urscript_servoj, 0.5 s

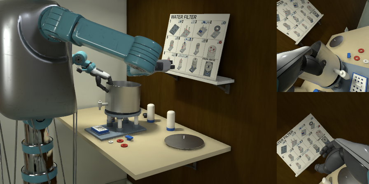R joints 66 59 -93 123 -28 -50 -172, 523 -144 409, 57 81 -14, 82 -58 -4, 36, tips 15 21 124, 23 72 125, 6 72 125. L joints 7 41 -20 121 36 -60 6, 422 207 222, 12 -7 -99, -86 50 -13, 0, tips 25 -59 111, 21 -71 126, 4 -58 127. Torso joints 408. Base. Camera -328 -1291 618, 52 82 -23, 84 -54 1
servoj([1.1591, 1.0219, -1.6275, 2.1528, -0.4902, -0.8764, -2.9936]) # right
rq_move(160) # right
set_thumb([0.015, 0.021, 0.124]) # right
set_index([0.023, 0.072, 0.125]) # right
set_middle([0.006, 0.072, 0.125]) # right
servoj([0.1147, 0.7097, -0.3520, 2.1157, 0.6321, -1.0398, 0.1055]) # left
rq_move(255) # left
set_thumb([0.025, -0.059, 0.111]) # left
set_index([0.021, -0.071, 0.126]) # left
set_middle([0.004, -0.058, 0.127]) # left
set_torso([0.408])
set_base([0.000, 0.000, 0.0000])

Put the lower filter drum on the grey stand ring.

servoj([1.1584, 1.0229, -1.6275, 2.1535, -0.4918, -0.8759, -2.9926]) # right
rq_move(159) # right
set_thumb([0.015, 0.022, 0.124]) # right
servoj([0.0366, 0.6981, -0.3435, 2.0976, 0.5717, -0.9040, 0.0752]) # left
set_thumb([0.025, -0.080, 0.091]) # left
set_index([0.021, -0.065, 0.126]) # left
set_middle([0.005, -0.046, 0.121]) # left
set_base([0.000, 0.000, 0.0001])
